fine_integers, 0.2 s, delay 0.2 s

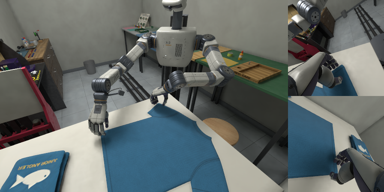R 817 -241 832, 0 0 -100, 99 16 0, 32, tips 15 23 124, 21 70 125, 4 71 126, -12 72 122, -27 74 109. L 539 -17 833, 0 0 -100, 36 93 0, 34, tips 15 -22 124, 21 -71 125, 4 -71 125, -12 -72 122, -27 -74 109. Base. Camera 1197 106 1362, -77 -26 -58, -29 96 -5
81723,-24147,83242,20374,23881,52,3241,1507,2318,12401,2096,7042,12524,405,7076,12557,-1243,7168,12173,-2736,7353,10912,53871,-1727,83311,5782,30837,-22,3350,1522,-2222,12437,2092,-7094,12511,412,-7051,12479,-1240,-7171,12165,-2734,-7355,10911,0,0,0

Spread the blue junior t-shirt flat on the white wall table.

81672,-24033,81453,20375,23877,58,3278,1510,2373,12373,2093,7059,12527,407,7086,12481,-1246,7162,12176,-2762,7371,10898,53999,-1575,81511,5776,30846,-21,3309,1528,-2266,12369,2089,-7102,12509,414,-7070,12486,-1243,-7226,12161,-2760,-7373,10897,3,2,4
